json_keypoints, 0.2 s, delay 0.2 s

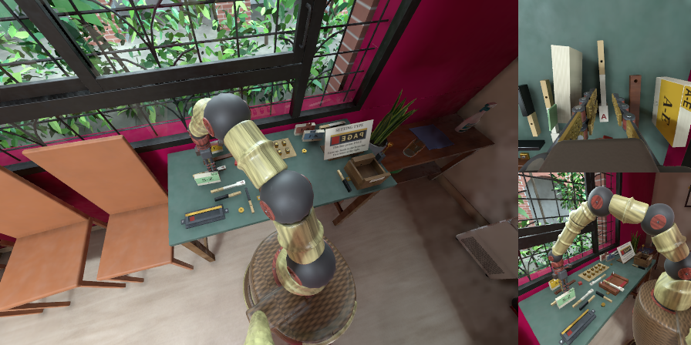R 688 104 51, 1 0 -100, 99 -16 1, 32. Base. Camera 42 159 905, 47 -26 -84, -48 -88 0
{"arm": {"points": [686.9, 104.0, 171.1, 662.3, 107.7, 50.9, 713.4, 99.6, 51.3]}, "base": [0.0, 0.0, 0.000]}

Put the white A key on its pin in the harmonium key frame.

{"arm": {"points": [686.1, 110.5, 158.2, 661.4, 114.2, 38.0, 712.5, 106.0, 38.4]}}
